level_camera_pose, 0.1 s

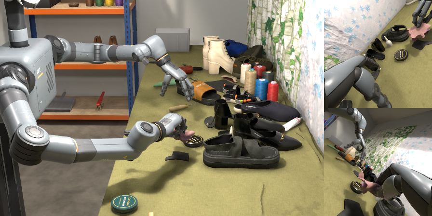R 46 692 1496, 43 74 51, 47 -67 58, 1, tips 16 41 123, 24 58 126, 6 58 124, -14 42 56. L 46 662 1798, -1 100 0, -92 -1 40, 96, tips 17 13 122, 29 -106 123, 6 -107 125, -13 -40 66. Camera 1538, -1 37 93, 100 2 0
R511673624543574551547433558001t500500500i500500500m500500500r500500500 L511665699499600500408499540096t500500500i500500500m500500500r500500500

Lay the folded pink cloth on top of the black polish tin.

R517673635542575552546433559000t505532484i498478491m500488494 L511665700499600500408499540096i500501500
